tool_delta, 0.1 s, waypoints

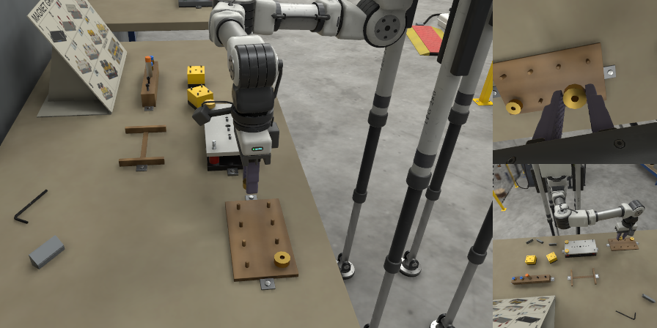R 16 513 664, 0 100 -1, -15 1 99, 27. Base. Camera 608, 1 58 81, 100 -2 0

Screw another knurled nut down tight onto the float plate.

R534622493500499426473 B500500500
